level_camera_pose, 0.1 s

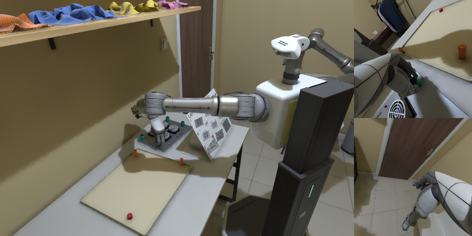R 782 456 1489, 0 100 0, -46 0 89, 104, tips 9 -10 133, 25 112 135, 7 113 135, -11 113 131. L -152 777 1085, 0 100 1, -57 -1 82, 19, tips 15 -32 134, 26 -67 135, 7 -67 135, -11 -45 62. Base. Camera 819, -2 49 87, 100 5 0
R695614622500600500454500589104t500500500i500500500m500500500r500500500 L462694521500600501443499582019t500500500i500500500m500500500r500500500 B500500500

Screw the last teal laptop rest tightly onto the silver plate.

R696614622500600500454500589104 L462695521500600500486500599004t501484496i499507498m500508497
